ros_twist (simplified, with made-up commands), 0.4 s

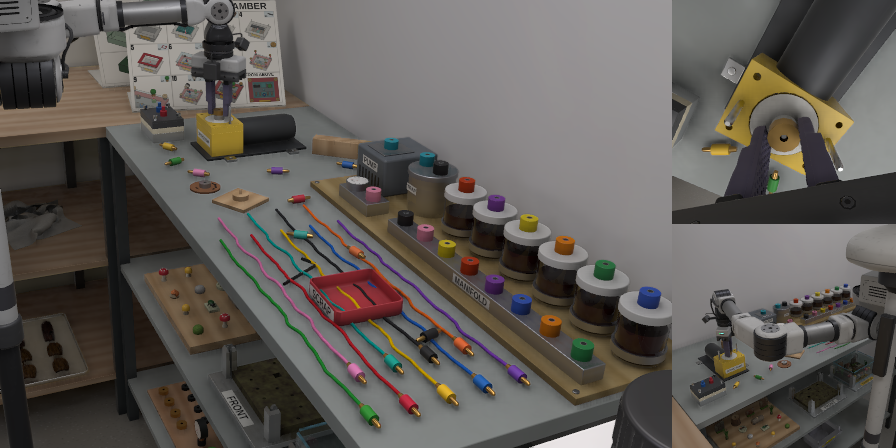R 720 231 97, 0 0 -100, 59 -81 0, 26. Base. Camera -174 -1436 680, 54 73 -41, 82 -58 5

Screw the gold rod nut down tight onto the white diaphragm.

twist: {linear: {x: 0.000, y: 0.000, z: -0.001}, angular: {x: 0.00, y: 0.00, z: -2.04}}
gripper: {position: 0.000}
cmd_vel: {linear: {x: 0.000, y: 0.000}, angular: {z: 0.000}}
